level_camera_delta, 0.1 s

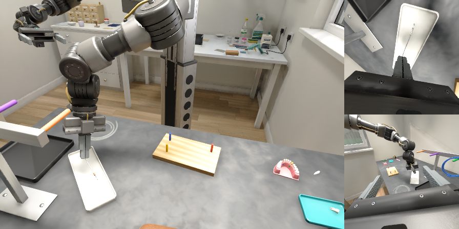R -475 204 799, 75 7 -66, -65 -14 -75, 110. L -257 449 445, -6 92 -39, 81 27 51, 1. Camera 527, 1 55 83, 100 -3 0

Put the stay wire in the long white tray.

R500500500 L496527490499499499499
